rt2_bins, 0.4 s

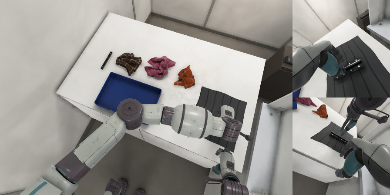R 552 -387 894, 0 1 -100, 100 0 0, 56, tips 21 20 154, 30 96 155, 6 97 154. L 785 -334 890, 0 0 -100, -99 -11 0, 21, tips 21 -37 153, 30 -78 154, 6 -79 154. Base. Camera 404 -83 1847, 30 20 -93, 45 -89 -4

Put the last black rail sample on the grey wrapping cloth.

0 128 128 128 128 128 128 134 128 128 128 128 128 128 128 128 128 132 186 143 128 127 148 210 128 128 128 128 128 128 128 128 128 128 128 128
